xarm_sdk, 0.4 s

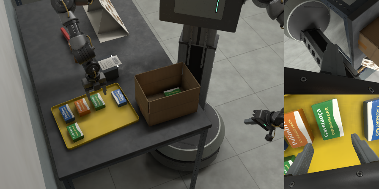R 414 -419 98, 3 4 -100, -67 75 0, 72. L 367 319 83, -27 -64 -72, 7 -76 65, 0. Base. Camera 1387 128 1397, -61 -19 -77, -28 96 -2
right.set_servo_cartesian([413.6, -418.7, 97.6, 179.7, 2.9, -138.3])
right.set_gripper_position(560)
left.set_servo_cartesian([367.3, 319.4, 82.6, 138.2, 14.1, -7.4])
left.set_gripper_position(0)
base.move(0.0, 0.0, 0.0)

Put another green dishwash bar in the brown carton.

right.set_servo_cartesian([398.0, -433.3, 38.0, 179.7, 3.0, -137.3])
left.set_servo_cartesian([367.3, 319.0, 82.8, 138.2, 14.1, -7.4])
